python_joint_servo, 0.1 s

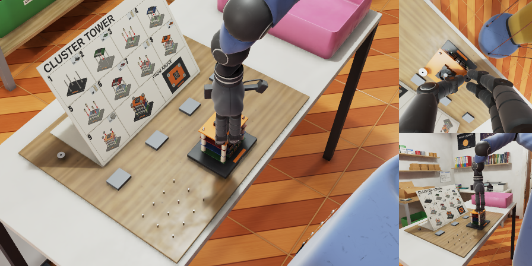R joints 126 23 -109 134 -64 20 51, 507 -16 146, 1 0 -100, -86 51 -1, 4, tips 0 -14 177, 15 13 178, -15 13 178. Torso joints 556. Camera -79 463 1088, 51 -35 -78, -57 -82 0
arm.servo_j([2.194, 0.393, -1.902, 2.337, -1.124, 0.353, 0.897])
arm.gripper.move(0.004)
arm.move_thumb(0.000, -0.014, 0.177)
arm.move_index(0.015, 0.013, 0.178)
arm.move_middle(-0.015, 0.013, 0.178)
torso.move(0.556)

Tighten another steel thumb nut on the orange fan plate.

arm.servo_j([2.204, 0.393, -1.910, 2.344, -1.109, 0.341, 0.485])
arm.move_thumb(0.000, -0.014, 0.176)
arm.move_index(0.015, 0.012, 0.178)
